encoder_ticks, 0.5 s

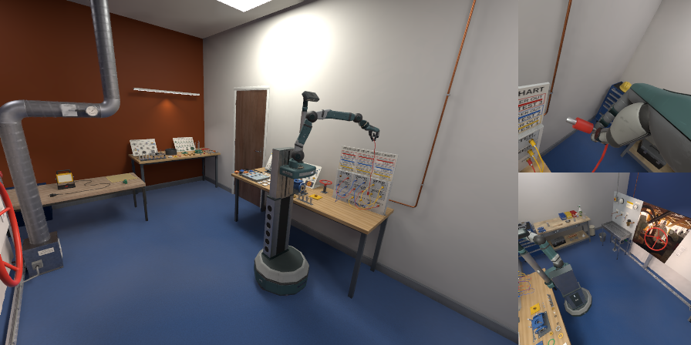R joints -42 7 87 34 25, 491 426 1518, 5 38 -92, 91 37 20, 0, tips 15 35 126, 18 51 125, 6 45 63. Torso joints 855. Base. Camera 1263 -1440 1711, -73 62 -28, 63 77 5
1570,2130,3037,2433,2331,0,15,35,126,18,51,125,6,45,63,855,0,0,2048

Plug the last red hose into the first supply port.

1570,2130,3037,2434,2331,0,16,50,121,19,39,121,6,44,63,855,0,0,2048
